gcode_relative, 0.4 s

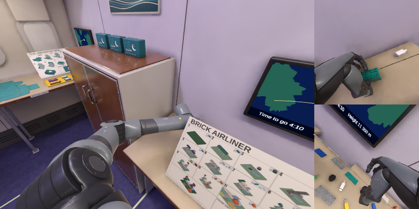R 593 -377 982, 0 0 -100, 98 17 0, 26, tips 17 17 107, 27 75 108, 6 44 75, -13 41 67. L 676 290 796, -1 -24 -97, -99 -16 5, 14, tips 17 -24 108, 26 -66 109, 6 -44 68, -13 -41 61. Base. Head 45 35. Camera 113 62 1394, 58 58 -57, 71 -71 0

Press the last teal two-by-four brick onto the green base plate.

T1 G91 G1 X0.0 Y0.0 Z0.0 A0.0 B0.0 C0.0 S25.9
T2 G91 G1 X-0.4 Y0.5 Z20.3 A0.0 B0.0 C0.0 S0.0
T2 M100 (middle) 0.0 -0.1 -2.7
T2 M100 (ring) -0.1 -1.2 -2.4
